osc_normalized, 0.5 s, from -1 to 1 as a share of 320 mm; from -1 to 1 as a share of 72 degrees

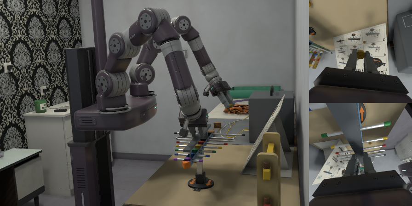R 381 -177 206, 2 68 -73, -100 5 1, 21. L 463 314 226, 50 -41 -76, 64 77 0, 24. Base. Camera 596 -1479 535, -27 95 -16, 96 27 -6

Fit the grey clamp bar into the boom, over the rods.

[0.000, 0.000, -0.052, 0.000, 0.000, 0.000, 1.00, 0.000, 0.000, 0.000, 0.000, 0.000, 0.000, 1.00, 0.000, 0.000, 0.000]
